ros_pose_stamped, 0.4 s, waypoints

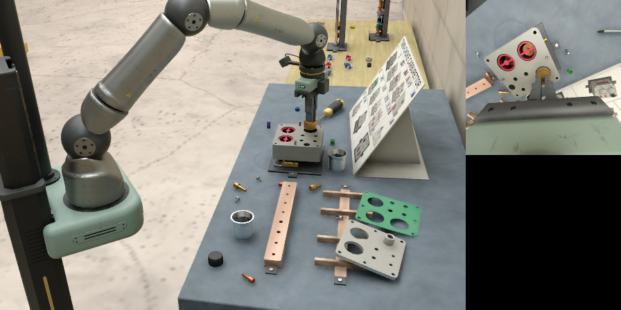R 642 -63 119, 0 0 -100, 87 50 0, 6. Base. Camera -150 -1234 746, 37 80 -47, 90 -44 -4
pose: {position: {x: 0.6424, y: -0.0629, z: 0.1193}, orientation: {x: 0.500, y: 0.866, z: -0.001, w: 0.001}}
gripper: {position: 0.0061}
base: {forward: 0.0000, left: 0.0000, turn_left: 0.000}

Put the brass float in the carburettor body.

pose: {position: {x: 0.6423, y: -0.0642, z: 0.1154}, orientation: {x: 0.500, y: 0.866, z: -0.001, w: 0.001}}
gripper: {position: 0.0000}
base: {forward: 0.0000, left: -0.0001, turn_left: 0.000}
